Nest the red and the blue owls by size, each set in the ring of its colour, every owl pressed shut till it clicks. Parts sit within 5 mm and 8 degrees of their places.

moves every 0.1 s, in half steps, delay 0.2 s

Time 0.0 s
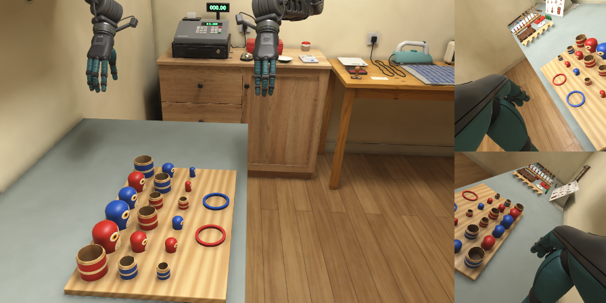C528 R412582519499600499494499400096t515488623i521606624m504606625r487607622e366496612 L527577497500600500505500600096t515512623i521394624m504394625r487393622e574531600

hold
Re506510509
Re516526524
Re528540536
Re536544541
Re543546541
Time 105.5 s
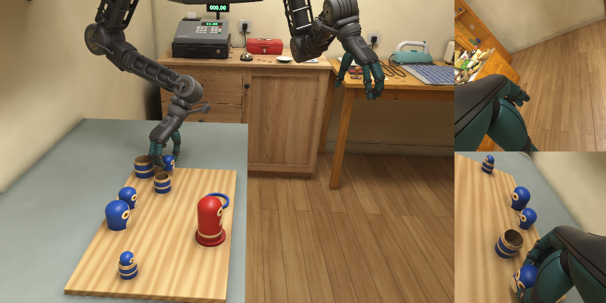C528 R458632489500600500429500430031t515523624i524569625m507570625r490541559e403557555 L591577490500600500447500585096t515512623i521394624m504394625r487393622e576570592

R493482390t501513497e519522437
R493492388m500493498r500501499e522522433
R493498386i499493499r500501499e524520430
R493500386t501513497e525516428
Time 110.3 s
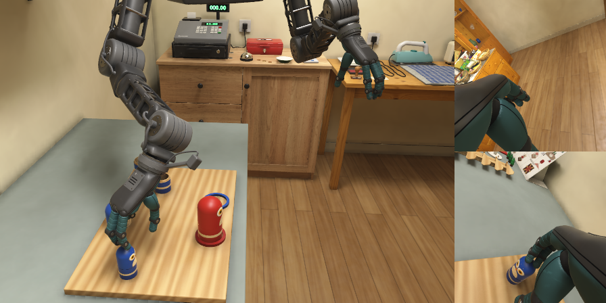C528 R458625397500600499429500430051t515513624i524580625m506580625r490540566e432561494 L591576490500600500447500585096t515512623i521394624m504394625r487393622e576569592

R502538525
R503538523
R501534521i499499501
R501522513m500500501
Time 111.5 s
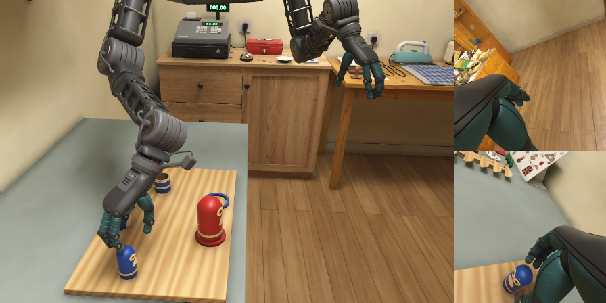C528 R455624394500600500429500430051t515513624i523579626m506580626r490540566e432560493 L591576490500600500447500585096t515512623i521394624m504394625r487393622e576570592

R495536493
R500522500
R500510500
hold
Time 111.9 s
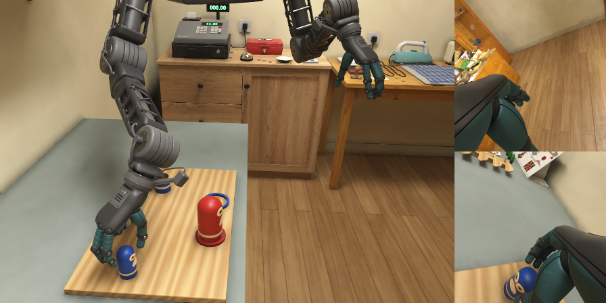C528 R452631390500600500429500430051t515513624i523579626m506580626r490540566e435559490 L591576490500600500447500585096t515512623i521394624m504394625r487393622e576569592

hold
hold
Rt500505500i501495500m500494500
hold
Rt500505500i500494500m500494500
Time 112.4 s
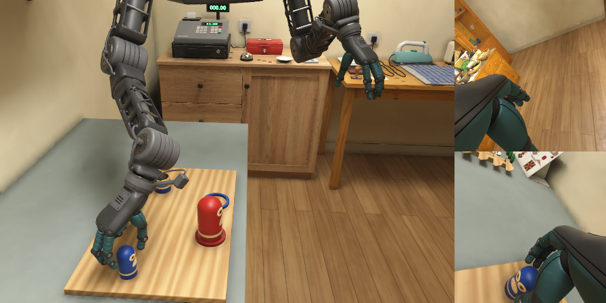C528 R452632390500600500429500430051t515513624i523579626m506580626r490540566e435559490 L591576490500600500447500585096t515512623i521394624m504394625r487393622e576569592

Rt500504500i500493500m500494500
Rt500504500i500493500m500494500
Rt500504500i500493500m500494500
Rt500501500i500493500m500499500
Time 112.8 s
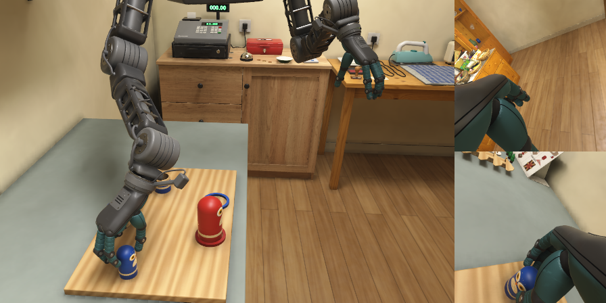C528 R452632390500600500429500430036t515520624i524571626m506571626r490540566e435559490 L591576490500600500447500585096t515512623i521394624m504394625r487393622e576569592

Rt500499500i500493499m500500499
Rt500506499i499497499m500496499
Rt501513498i499496498m500494498r500500497
Rt501511498i499498499m500496499
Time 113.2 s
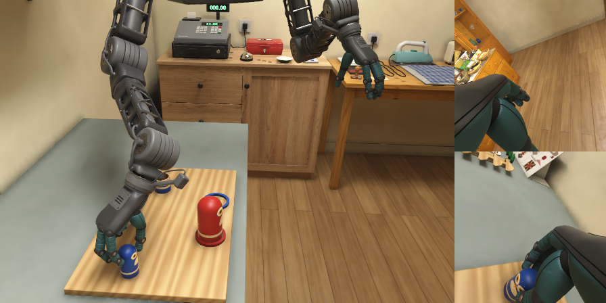C528 R452632390500600500429500430033t515518625i524564626m506569625r490540566e435559490 L591576490500600500447500585096t515512623i521394624m504394625r487393622e576569592

Rt501511498i499496499m500495499r500500497
R500486502t501511498i499495499m500494498r500500497
R501460504
R501440523t501511498i499494498r500500497e458504521
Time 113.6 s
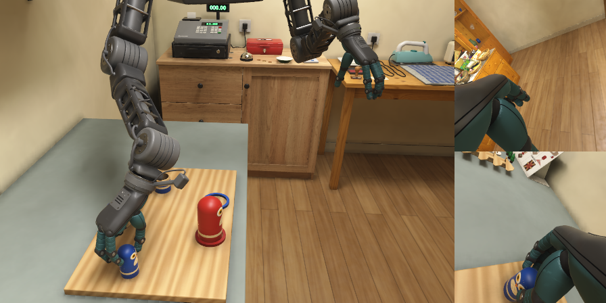C528 R452632390500600500429500430031t515521624i524566626m506569626r490540563e435559490 L591576490500600500447500585096t515512623i521394624m504394625r487393622e576569592

R502434552r500501497
R502446582t501512498m500493498
R505464602t501514497i499493498r500501498
R507482610t501515497m499492497r500501498
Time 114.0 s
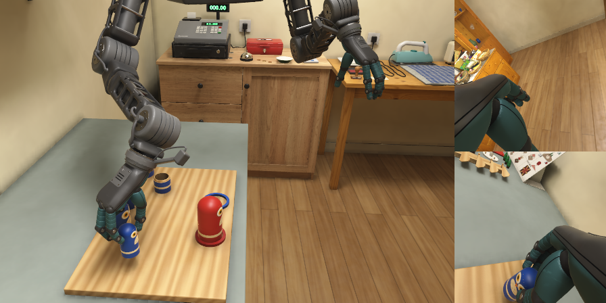C528 R452620397500600500429500430031t515521624i524565625m506568625r490541559e428560494 L590576490500600500447500585096t515512623i521394624m504394625r487393622e576570592

R507494612
R507500614r500501499
R507500612r500501499e461504573
R509500613e463500572
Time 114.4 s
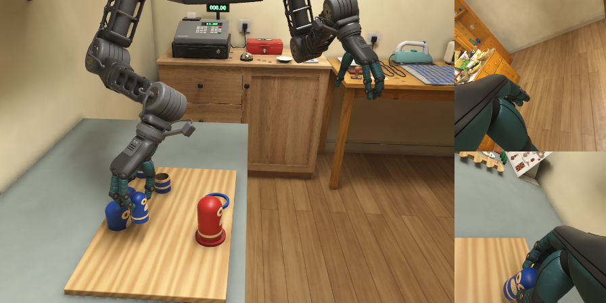C528 R454617419500600499429500430030t515521624i524565625m506568625r490542556e418564509 L591576490500600500447500585096t515512623i521394624m504394625r487393622e576570592

R507500612e467496572
R509502615e471494573
R507502614e471490571
R507502610e474488570
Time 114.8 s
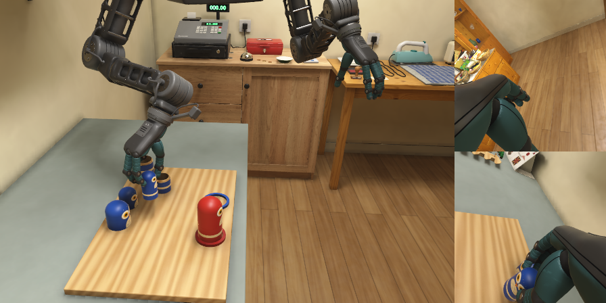C528 R455617442500600499429500430030t515521624i524565625m506568625r490543556e410564524 L591576490500600500447500585096t515512623i521394624m504394625r487393622e576570592

R506500606e478486567
R506504590e484486554
R506510565e490490537
R502512535e497494520
